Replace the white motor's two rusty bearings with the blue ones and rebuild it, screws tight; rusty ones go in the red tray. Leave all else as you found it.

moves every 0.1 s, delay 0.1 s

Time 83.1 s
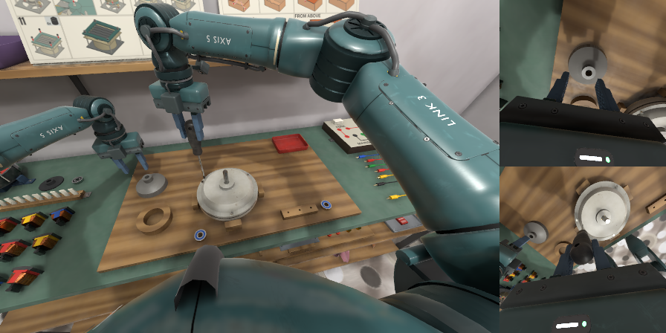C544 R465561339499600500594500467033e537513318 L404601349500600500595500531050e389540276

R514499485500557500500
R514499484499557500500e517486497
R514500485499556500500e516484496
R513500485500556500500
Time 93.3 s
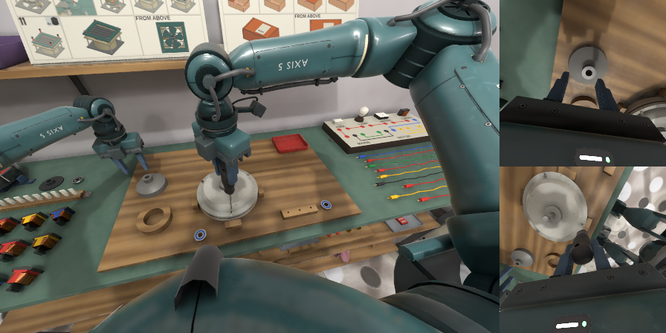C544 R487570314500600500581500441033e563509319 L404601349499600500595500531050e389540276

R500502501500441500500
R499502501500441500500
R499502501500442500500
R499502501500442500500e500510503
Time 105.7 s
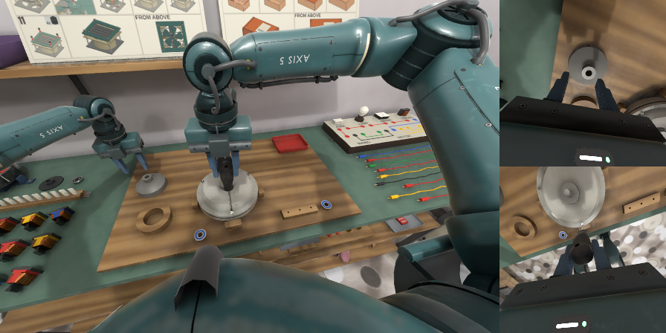C544 R488567314500600500600500498033e563510319 L404601349500600500595500531050e389540276

R500500500500557500500e500486494
R500499499500557500500
R500499499500558500500
R500500499500557500500e499485493
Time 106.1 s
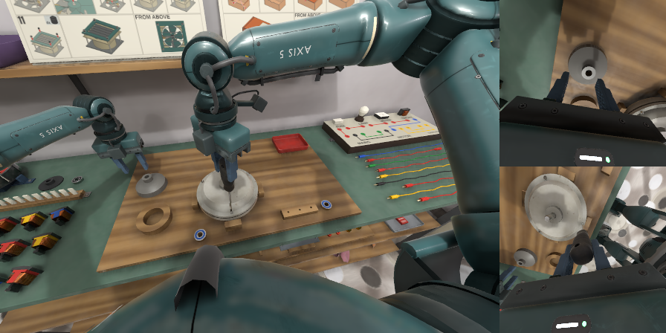C544 R487567314500600500564500423033e563504317 L404601349500600500595500531050e389540276

R500500500500558500500
R500499499500557500500
R500499499500557500500
R499500500500557500500e495482490
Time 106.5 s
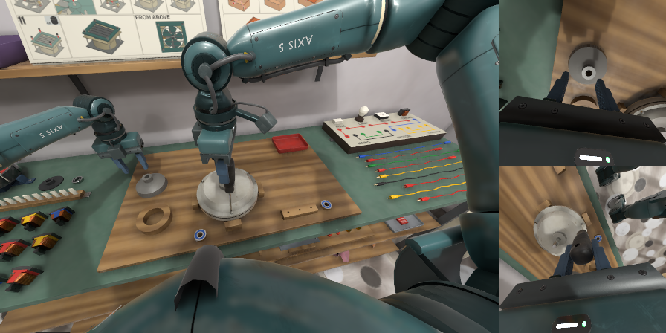C544 R487567313500600499484499401033e562498314 L404601349500600500595500531050e389540276

R499500500500557500500
R499500500500558500500
R500500499500558500500
R500499500500557499500e492482486
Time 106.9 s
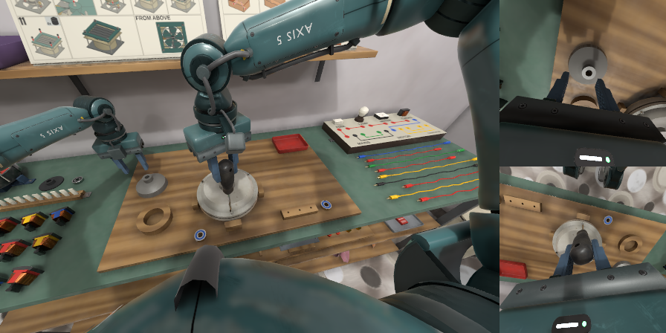C544 R487568313499600499415499448033e560492310 L404601349499600500595500531050e389540276

R499499500500557499500
R499499500500557500500
R500500500500558500500
R500501501500554500500e488483482
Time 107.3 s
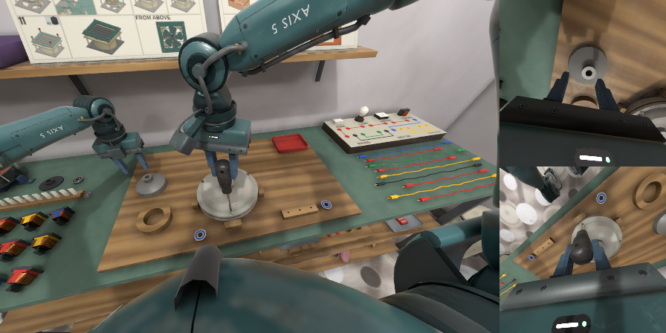C544 R487567313499600499405500530033e557484304 L404601349500600500595500531050e389540276

R499505501500533500500
R500509500500507500500
R501508499500478500500
R500503499500455500500
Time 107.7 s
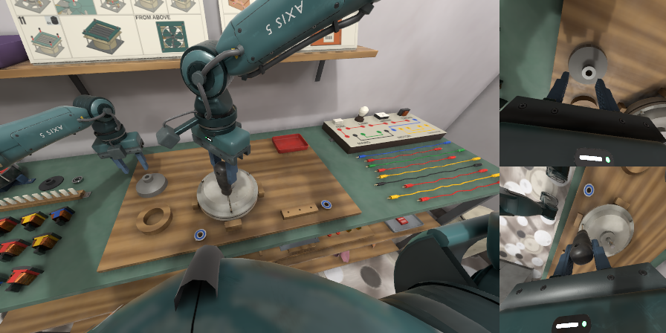C544 R487569314499600499420500560033e553480299 L404601349500600500595500531050e389540276

R500502500500444500500
R501502501499442500500
R501502501499442501500
R501502500500441501500e509517514
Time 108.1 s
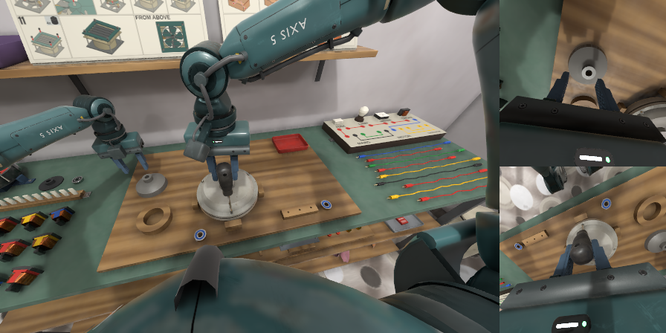C544 R487569313500600499401500485033e557487306 L404601349499600500595500531050e389540276

R501502500500441501500
R500502500500441500500
R500502501500442500500
R500502501499441501500e506517510
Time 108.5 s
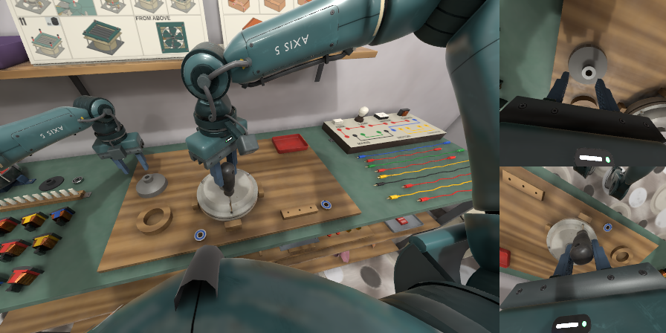C544 R487570313501600500447500415033e560494311 L404601349499600500595500531050e389540276

R501502501499442501500
R500502501499442501500
R500502501499441500500
R500502501499441500500e504516507
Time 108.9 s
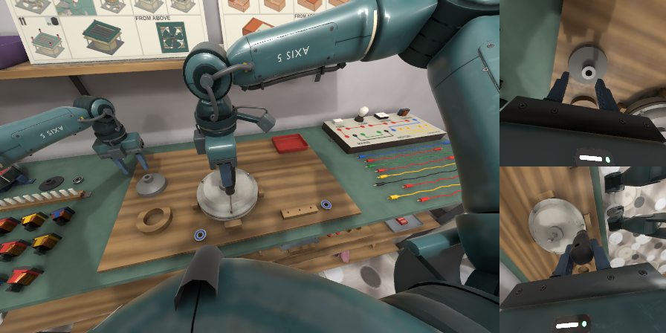C544 R487570314501600500529500404033e561501315 L404601349499600500595500531050e389540276

R500502501499442501500
R500502500499442501500
R500502500499441500500e502514506
R500502500499441500500
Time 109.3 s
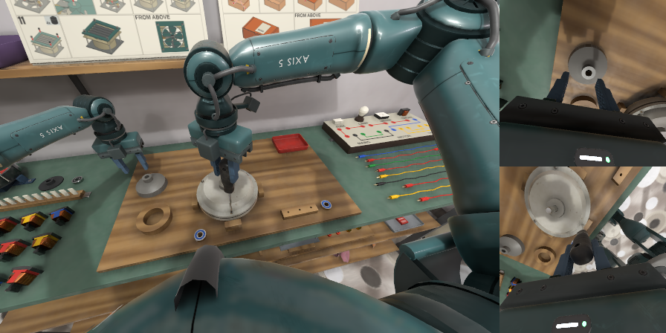C544 R487569314500600501591500459033e563507318 L404601349499600500595500531050e389540276

R500502500499441500500
R500502500499441500500e500512504
R500502500499442499500
R500502500499446499500
